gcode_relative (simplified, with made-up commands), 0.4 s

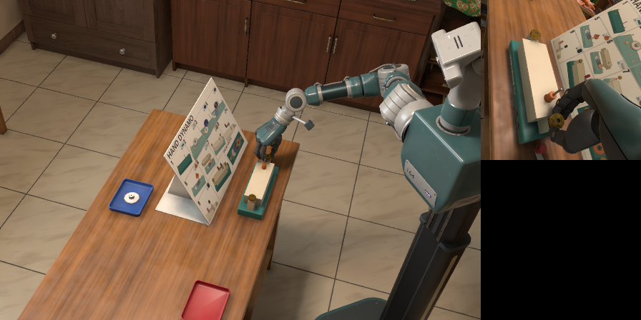R 261 -512 89, 0 -1 -100, 98 21 0, 18, tips 16 30 124, 24 63 125, 6 62 125, -10 42 56, -22 41 51. Base. Camera 969 752 1481, -31 -64 -70, -92 38 6

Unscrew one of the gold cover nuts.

G91 G1 X-0.7 Y0.1 Z-0.3 A0.1 B0.0 C-10.0 S20.0
M100 (thumb) 1.6 -10.4 2.8
M100 (index) 1.0 6.5 1.7
M100 (middle) 0.9 4.9 1.2
M100 (ring) -0.1 -2.5 0.7
